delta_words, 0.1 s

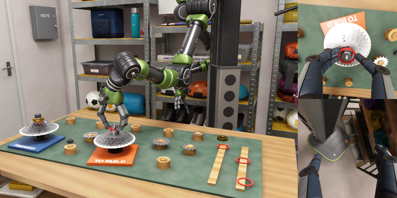R 219 508 1702, 8 82 -56, -58 -42 -70, 126, tips 0 -75 146, 12 74 147, -12 74 147. L -136 333 923, 1 100 0, -92 1 40, 36, tips 0 27 145, 12 -26 146, -12 -27 146. Base. Camera 1352, 0 24 97, 100 2 0

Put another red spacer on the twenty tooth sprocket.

R right 0i500500500m500500500 L down 5 close 15t500496499i500504499m500504500 B500500500
